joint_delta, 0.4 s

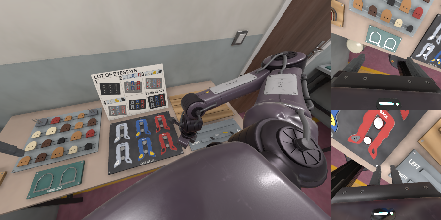R joints 98 70 -125 143 -70 -20 -49, 252 -236 59, 0 0 -100, 47 -88 0, 24. L joints -22 131 22 107 -71 34 129, 445 361 274, 0 0 -100, 0 -100 0, 110. Torso joints 797. Base. Head -31 53. Camera 119 -39 632, 51 -32 -80, -52 -85 0

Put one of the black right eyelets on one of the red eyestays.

R448825563490465495174500 L497501500499502499500500 T501 B500500500
